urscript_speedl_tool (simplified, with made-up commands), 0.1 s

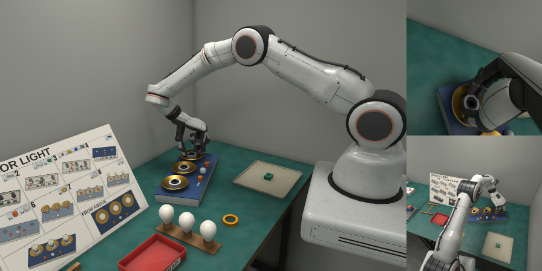R -55 531 1142, 0 100 0, 89 0 46, 32, tips 22 37 177, 33 89 178, 8 92 178, -14 58 84, -30 58 76. Base. Camera 594, 0 37 93, 100 1 0

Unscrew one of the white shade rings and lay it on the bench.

speedl(in_tool([0.004, -0.004, 0.001, 0.02, 0.04, -1.70]), a=5)
rq_move(222)
set_thumb([0.000, 0.000, 0.000])
set_index([0.000, 0.000, 0.000])
set_middle([0.000, 0.000, 0.000])
set_ring([0.001, 0.006, -0.024])
set_little([-0.006, 0.009, -0.019])
set_base([0.000, 0.000, 0.00])
